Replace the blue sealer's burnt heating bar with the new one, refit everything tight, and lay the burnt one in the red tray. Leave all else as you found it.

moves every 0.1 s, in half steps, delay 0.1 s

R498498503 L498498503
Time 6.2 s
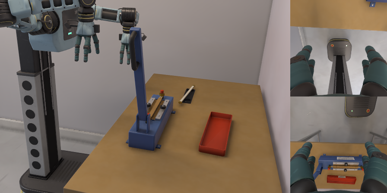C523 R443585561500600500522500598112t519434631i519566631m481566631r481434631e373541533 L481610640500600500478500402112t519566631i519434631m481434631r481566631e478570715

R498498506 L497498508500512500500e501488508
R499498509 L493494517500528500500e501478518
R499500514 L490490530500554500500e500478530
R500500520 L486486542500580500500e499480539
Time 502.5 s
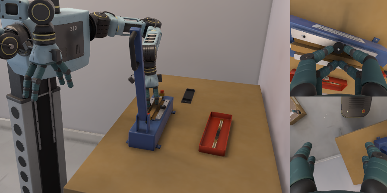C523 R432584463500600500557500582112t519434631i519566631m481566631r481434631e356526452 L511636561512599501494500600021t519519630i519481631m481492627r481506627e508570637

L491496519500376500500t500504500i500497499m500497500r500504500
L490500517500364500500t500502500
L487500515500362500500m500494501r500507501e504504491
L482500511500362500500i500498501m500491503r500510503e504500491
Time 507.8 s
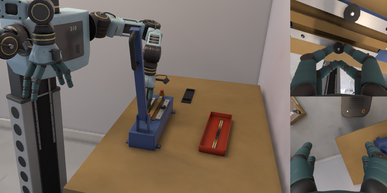C523 R432584463500600500557500583112t519434631i519566631m481566631r481434631e356526452 L502636561488599501493500400018t519517630i519483631m481494627r481505627e507573637

L509498519498638499500i501523490m500510495
L511498515498638499500i501522490e506494492
L515498513500640500500t500486495i501522491r500491495e507492490
L516498509500640500500
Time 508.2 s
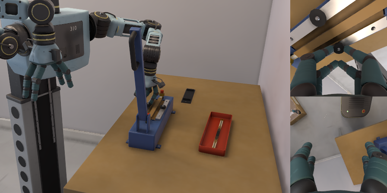C523 R432584463500600500557500582112t519434631i519566631m481566631r481434631e356526452 L504636565492599509421500438018t519518630i519483631m481494627r481505627e508573636

L518498506500640500500t500487495i501521491m500509495
L519498501500638500500i501521491m500509496r500492496
L517498497500638500500i501520491m500508496
L516498492498640499500i501520491
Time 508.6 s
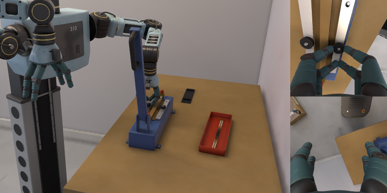C523 R432584463500600500557500582112t519434631i519566631m481566631r481434631e356526452 L507636566502599512402499518019t519518630i519483631m481494627r481505627e508572635

L515498489498640499500i501520491
L512498487500640500500i501520491r500493496
L507496483501638498500t500488496i501520492e499490504
L505496484500630500500i501520492e498488506
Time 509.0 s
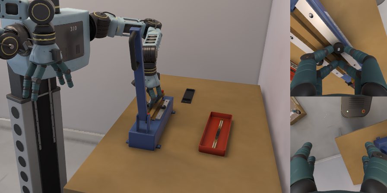C523 R432584463500600500557500582112t519434631i519566631m481566631r481434631e356526452 L510637563510599506449500586019t519518630i519483631m481494627r481505627e508571636

L501498488500592500500i502520491
L499498494500548500500i502520491
Li502520492
Li502520492
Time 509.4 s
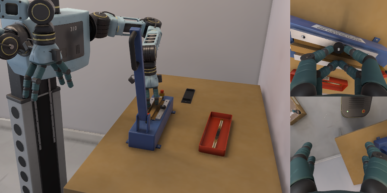C523 R432584463500600500557500582112t519434631i519566631m481566631r481434631e356526452 L511636561512599501497500600019t519518630i519483631m481494627r481505627e508570636

Li502519492r500493497
Lt500491497i501515495m500506498r500495498
L499494502t500497499i501505498m500502499r500498499
L498490503500492500500t500501500i500499500m500499500r500501500
L497490508500454500500t500503500i500497500m500497500r500503500
L495494514500408500500t500505500i500496500m500495500r500505500
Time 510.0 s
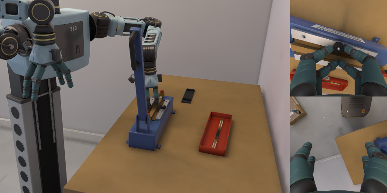C523 R432584463500600500557500582112t519434631i519566631m481566631r481434631e356526452 L511636561512599501495500600022t519519631i519481631m481492628r481507628e508570636

L491498519500376500500t500506500i500495500m500489502r500512502
L489500519500364500500t500503501m500488503r500513503
L484500515500362500500i500498500m500490503r500511503
L482500511500362500500t500499500m500493502r500507502
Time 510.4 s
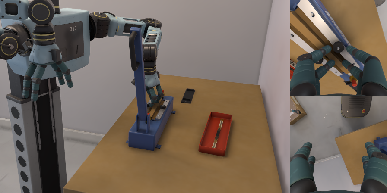C523 R432584463500600500557500582112t519434631i519566631m481566631r481434631e356526452 L510635564508599509430500571032t519524631i519476632m481482630r481518630e508571636

L480500507500360500500r500504501e504498495
L479498505500360500500e501498498
L480498500500360500500
L480500497500362500500m500499500r500501500
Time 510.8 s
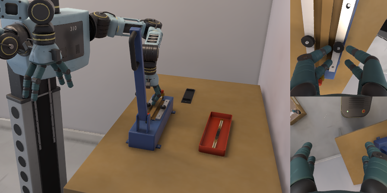C523 R432584463500600500557500582112t519434631i519566631m481566631r481434631e356526452 L506635565499599512400500495031t519523631i519477631m481477631r481523631e509571635

L481500491500362500500
L483500490500362500500
L488498486500360500500
L489498485500360500500
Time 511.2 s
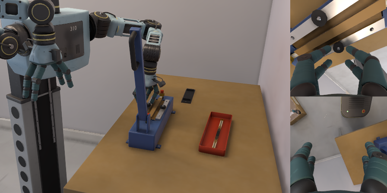C523 R432584463500600500557500582112t519434631i519566631m481566631r481434631e356526452 L503635564490599508437500422031t519523631i519476631m481476631r481523631e508572635

L493498482500360500500
L496500482500362500500e496496509
L503500482500362500500e496494509
L506500482500362500500
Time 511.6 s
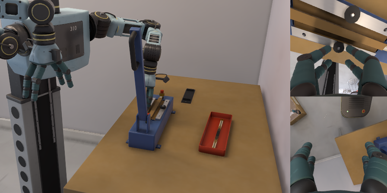C523 R432584463500600500557500582112t519434631i519566631m481566631r481434631e356526452 L502635560488599498517500401031t519523631i519476631m481476631r481524631e507573637

L509498484500360500500
L511498488500360500500
L516498492500360500500
L516500495500362500500
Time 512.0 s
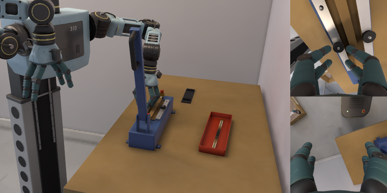C523 R432584463500600500557500582112t519434631i519566631m481566631r481434631e356526452 L504635557493599491579500439031t519523631i519476631m481476631r481524631e506572639

L518500499498362499500
L519500501498362499500
L517500507498360499500e501502496
L516500509500360500500e505502494
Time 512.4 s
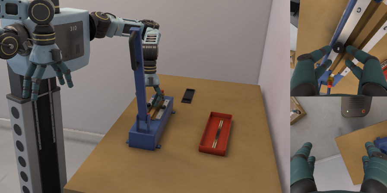C523 R432584463500600500557500582112t519434631i519566631m481566631r481434631e356526452 L508635557504599489596500529031t519523631i519476631m481476631r481524631e505573639

L513502512500360500500e506502492
L509504514500368500500
L506504512498408499500
hold
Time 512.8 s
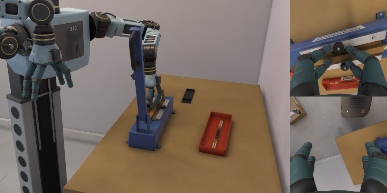C523 R432584463500600500557500582112t519434631i519566631m481566631r481434631e356526452 L510636559511599495544500590031t519523631i519476631m481476631r481524631e506574638

L500500503500486500500
hold
hold
L497500500t500495500i500506500m500505500r500495500
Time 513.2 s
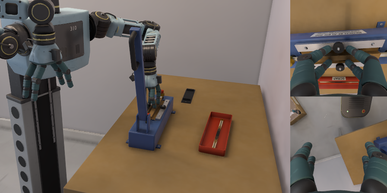C523 R432584463500600500557500582112t519434631i519566631m481566631r481434631e356526452 L511636560512599496533500594031t519523631i519476631m481476631r481524631e506574638

hold
Lt500495500i500506500m500505500
Lt500496500i500504500m500505500r500495500
Lt500494498i500511496m500509497r500491497
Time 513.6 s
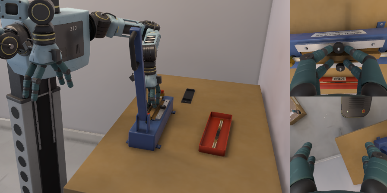C523 R432584463500600500557500582112t519434631i519566631m481566631r481434631e356526452 L511636559512599496533500594022t519519631i519481632m481481631r481519631e506574638

L497500500500508500500t500483493i500527487m500525488r500476489
L495500496500546500500t500475487i500538477m500534479r500467480
L491500491500592500500t500479489i500533481m500522486r500478486
L487498488500624500500t500480492i500531484m500516491r500484491
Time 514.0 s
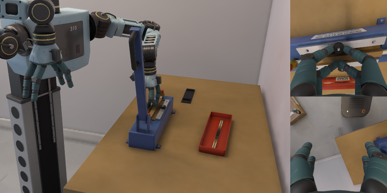C523 R432584463500600500557500582112t519434631i519566631m481566631r481434631e356526452 L510636559511599495547500588017t519516630i519483631m481495626r481506626e506574638

L483498490500636500500t500482493i500529486m500514493r500486493
L480498493500638500500t499483493m500513493
L478498496500638500500t499483493i500527487m500512494r500487494
L477498501500638500500t500485495i500525489m500510495r500489495e503490500
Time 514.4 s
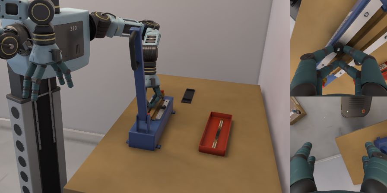C523 R432584463500600500557500582112t519434631i519566631m481566631r481434631e356526452 L508636557503599489596500526018t519517630i519483631m481495626r481506627e505574639

L479498505500638500500t500486495i500524490m500509496r500491496
L481498509500640500500t500486495i500522491m500508496r500492496
L482498511500640500500t500487496i500520492m500506497r500494497
L485498517500640500500t500489496i500519493m500505498r500495498
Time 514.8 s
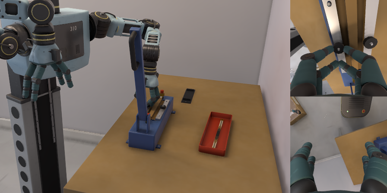C523 R432584463500600500557500582112t519434631i519566631m481566631r481434631e356526452 L504636557493599490584500445018t518517631i519483631m481494627r481506627e506572639

L489498519500638500500i500517493m500504498r500497498
L493500520500638500500t500490497i500516494m500502499r500498499
L495498521500640500500t500491497i500515494r500499499
L499498522500640500500i500514495m500501500r500499500
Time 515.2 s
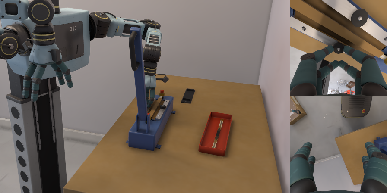C523 R432584463500600500557500582112t519434631i519566631m481566631r481434631e356526452 L502636560488599499515500401018t519517631i519483631m481494627r481507627e507573638

L505500521500640500500t500492497e508494489
L509500519500638500500m500501500
L511498515500638500500
L515498513500638500500
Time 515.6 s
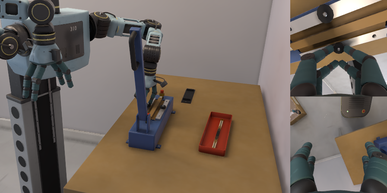C523 R432584463500600500557500583112t519434631i519566631m481566631r481434631e356526452 L503636564491599508436500423019t519518631i519483631m481493628r481507628e508572636

L516498509500640500500
L518498506500640500500
L519498501500640500500
L517498497500638500500
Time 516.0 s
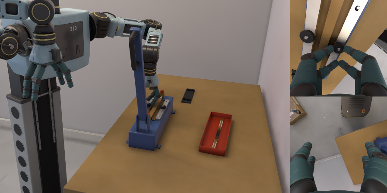C523 R432584463500600500557500583112t519434631i519566631m481566631r481434631e356526452 L506636566499599512400500497019t519518631i519483631m481493628r481507628e508572635

L516498495500638500500e500490503
L514498491500640500500e499488504
L512498487500640500500e499488509
L507498483500640500500
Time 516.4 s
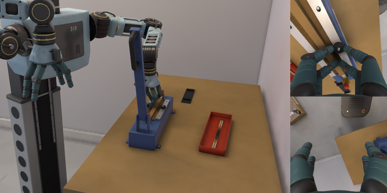C523 R432584463500600500557500582112t519434631i519566631m481566631r481434631e356526452 L510636564509599509431500573019t520517631i519483631m481493628r481507628e508571635

L505498484500632500500
L501498488500594500500
Lt498491498i500516494m500503499r500497499
L506500499498516499500
